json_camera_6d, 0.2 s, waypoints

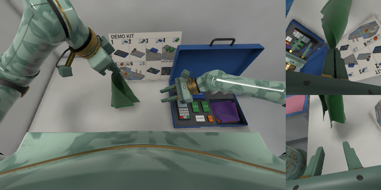R 98 4 535, -81 28 51, -2 -89 45, 39. L -95 -90 393, 32 24 92, -52 -76 38, 1. Base. Head 0 63. Camera 671, 0 -45 -89
{"right": {"position": [0.098, 0.004, 0.535], "rotation": [-0.581, -0.354, -0.733, -0.022, -0.894, 0.448], "gripper": 0.039}, "left": {"position": [-0.095, -0.090, 0.393], "rotation": [-0.791, 0.601, 0.113, -0.524, -0.761, 0.382], "gripper": 0.001}, "base": [0.000, 0.000, 0.000], "head": [-0.001, 1.100]}

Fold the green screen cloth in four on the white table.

{"right": {"position": [0.098, 0.004, 0.535], "rotation": [-0.581, -0.354, -0.733, -0.022, -0.894, 0.448], "gripper": 0.039}, "left": {"position": [-0.095, -0.090, 0.393], "rotation": [-0.792, 0.600, 0.114, -0.523, -0.762, 0.382], "gripper": 0.000}, "base": [0.000, 0.000, 0.001], "head": [-0.002, 1.100]}
